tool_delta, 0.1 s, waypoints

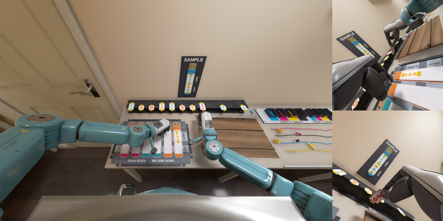R 196 510 389, 1 64 77, 12 -76 64, 0, tips 15 38 124, 17 50 125, 6 44 66. L 8 555 320, 26 93 26, -66 37 -66, 0, tips 21 -44 80, 17 -48 124, 6 -44 75. Base. Head 0 50. Camera 627, 0 77 64, 100 0 0

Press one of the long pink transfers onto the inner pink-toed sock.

R567472484500500500500t501504499i500499499m500500500 L500500500500500499500t500500500i500500500m500500500 B500500500 E495495
